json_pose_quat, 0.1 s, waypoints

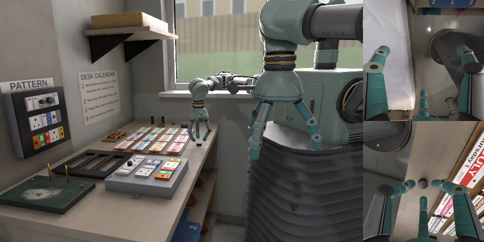R 318 -395 41, 0 0 -100, 75 -66 0, 40, tips 0 -28 147, 24 14 147, -25 14 146. L 360 220 228, 0 0 -100, 0 -100 0, 142, tips 0 82 147, 71 -41 147, -71 -41 147. Base. Camera 666 628 398, -24 -94 -24, -97 26 -3
{"right": {"position": [0.318, -0.395, 0.041], "rotation": [0.002, 0.912, 0.411, 0.001], "gripper": 0.040, "thumb": [0.000, -0.028, 0.147], "index": [0.024, 0.014, 0.147], "middle": [-0.025, 0.014, 0.146]}, "left": {"position": [0.360, 0.220, 0.228], "rotation": [0.001, -1.000, -0.001, 0.001], "gripper": 0.142, "thumb": [0.000, 0.082, 0.147], "index": [0.071, -0.041, 0.147], "middle": [-0.071, -0.041, 0.147]}, "base": [0.000, 0.000, 0.000]}

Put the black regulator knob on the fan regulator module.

{"right": {"position": [0.316, -0.396, 0.031], "rotation": [-0.001, 0.911, 0.413, -0.001], "middle": [-0.024, 0.014, 0.147]}, "left": {"position": [0.359, 0.220, 0.228], "rotation": [0.000, -1.000, -0.001, 0.000]}}
